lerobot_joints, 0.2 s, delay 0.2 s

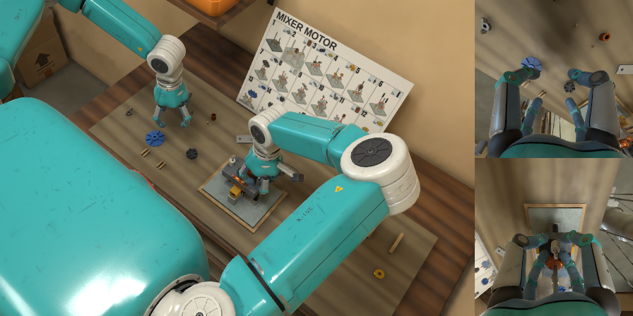R joints 101 35 -110 101 100 -55 -56, 417 -97 131, 0 0 -100, -71 70 0, 29, tips 0 -21 124, 22 0 123, 0 22 123, -20 0 123. L joints 91 52 -104 108 -88 60 68, 424 200 120, 0 0 -100, 100 -4 0, 61, tips 0 37 123, 37 0 123, 0 -37 123, -37 0 123. Torso joints 558. Base. Camera -55 -352 1034, 45 31 -84, 64 -77 6
{"right_j1.pos": 101.0, "right_j2.pos": 34.8, "right_j3.pos": -109.6, "right_j4.pos": 101.2, "right_j5.pos": 100.5, "right_j6.pos": -55.4, "right_j7.pos": -56.1, "right_grip.pos": 23, "right_thumb_x.pos": 0.0, "right_thumb_y.pos": -21.0, "right_thumb_z.pos": 123.6, "right_index_x.pos": 22.1, "right_index_y.pos": 0.0, "right_index_z.pos": 122.7, "right_middle_x.pos": 0.0, "right_middle_y.pos": 21.7, "right_middle_z.pos": 123.2, "right_ring_x.pos": -20.2, "right_ring_y.pos": 0.0, "right_ring_z.pos": 122.7, "left_j1.pos": 90.8, "left_j2.pos": 52.3, "left_j3.pos": -104.5, "left_j4.pos": 107.6, "left_j5.pos": -88.4, "left_j6.pos": 59.7, "left_j7.pos": 68.5, "left_grip.pos": 48, "left_thumb_x.pos": 0.0, "left_thumb_y.pos": 36.6, "left_thumb_z.pos": 122.9, "left_index_x.pos": 36.5, "left_index_y.pos": 0.0, "left_index_z.pos": 122.8, "left_middle_x.pos": 0.0, "left_middle_y.pos": -37.4, "left_middle_z.pos": 123.3, "left_ring_x.pos": -37.2, "left_ring_y.pos": 0.0, "left_ring_z.pos": 123.3, "t1.pos": 558.0, "forward.pos": 0.0, "left.pos": 0.0, "turn_left.pos": 0.0}

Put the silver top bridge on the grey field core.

{"right_j1.pos": 102.5, "right_j2.pos": 35.5, "right_j3.pos": -109.4, "right_j4.pos": 102.1, "right_j5.pos": 101.8, "right_j6.pos": -55.8, "right_j7.pos": -56.3, "right_grip.pos": 26, "right_thumb_x.pos": 0.0, "right_thumb_y.pos": -22.6, "right_thumb_z.pos": 123.6, "right_index_x.pos": 22.2, "right_index_y.pos": 0.0, "right_index_z.pos": 122.7, "right_middle_x.pos": 0.0, "right_middle_y.pos": 23.0, "right_middle_z.pos": 122.8, "right_ring_x.pos": -22.8, "right_ring_y.pos": 0.0, "right_ring_z.pos": 122.8, "left_j1.pos": 90.7, "left_j2.pos": 52.3, "left_j3.pos": -104.5, "left_j4.pos": 107.6, "left_j5.pos": -88.5, "left_j6.pos": 59.7, "left_j7.pos": 68.5, "left_grip.pos": 48, "left_thumb_x.pos": 0.0, "left_thumb_y.pos": 36.7, "left_thumb_z.pos": 122.9, "left_index_x.pos": 36.6, "left_index_y.pos": 0.0, "left_index_z.pos": 122.8, "left_middle_x.pos": 0.0, "left_middle_y.pos": -37.8, "left_middle_z.pos": 123.2, "left_ring_x.pos": -36.9, "left_ring_y.pos": 0.0, "left_ring_z.pos": 123.2, "t1.pos": 558.3, "forward.pos": 0.0, "left.pos": 0.0, "turn_left.pos": 0.0}
